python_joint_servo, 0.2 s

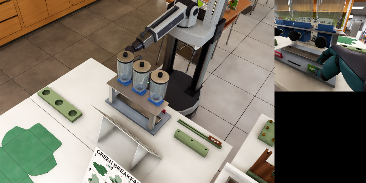R joints 10 72 74 65 -44 -45, 700 41 852, 14 59 -80, 97 6 22, 20, tips 15 30 122, 24 66 123, 7 65 123, -8 31 78, -18 32 70. Torso joints 654. Base. Camera 1637 780 2067, -55 -40 -73, -64 77 6
arm.servo_j([0.183, 1.248, 0.074, 1.133, -0.763, -0.777])
arm.gripper.move(0.020)
arm.move_thumb(0.015, 0.030, 0.122)
arm.move_index(0.024, 0.066, 0.123)
arm.move_middle(0.007, 0.065, 0.123)
arm.move_ring(-0.008, 0.031, 0.078)
arm.move_little(-0.018, 0.032, 0.070)
torso.move(0.654)
base.move(0.000, 0.000, 0.000)

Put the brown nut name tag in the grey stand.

arm.servo_j([0.166, 1.239, 0.046, 1.136, -0.753, -0.771])
arm.gripper.move(0.022)
arm.move_thumb(0.015, 0.029, 0.122)
arm.move_index(0.024, 0.067, 0.123)
arm.move_middle(0.007, 0.066, 0.123)
arm.move_ring(-0.008, 0.031, 0.077)
arm.move_little(-0.018, 0.032, 0.071)
